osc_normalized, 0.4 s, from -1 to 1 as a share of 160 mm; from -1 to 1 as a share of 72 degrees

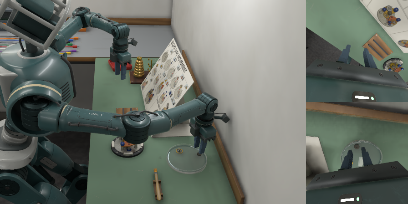R 620 -188 45, -1 1 -100, 25 -97 -1, 27. L 362 235 147, 0 0 -100, 41 -91 0, 40. Base. Camera 202 -1179 935, 18 82 -55, 98 -19 5

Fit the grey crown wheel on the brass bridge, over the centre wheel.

[0.001, -0.001, -0.011, 0.000, 0.000, 0.000, 0.51, 0.000, 0.000, 0.000, 0.000, 0.000, 0.000, 0.28, 0.000, 0.000, 0.000]
